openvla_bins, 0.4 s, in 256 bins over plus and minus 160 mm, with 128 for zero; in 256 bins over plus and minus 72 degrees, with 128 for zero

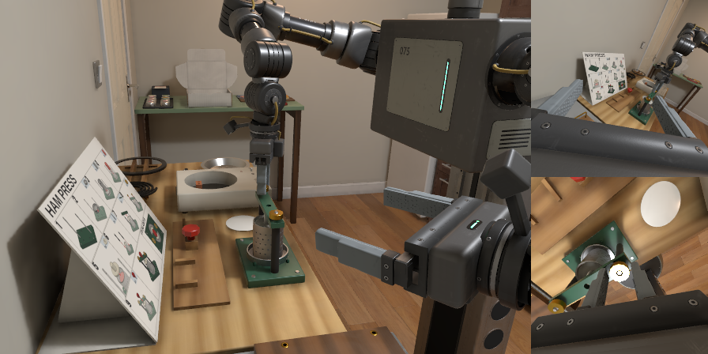R -5 21 997, -2 94 34, 16 -33 93, 36. L 101 42 434, -70 -19 69, 71 -31 63, 110. Camera 1364, 2 -94 -34

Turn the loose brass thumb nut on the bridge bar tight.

128 128 128 130 51 101 85 128 128 128 128 128 128 255
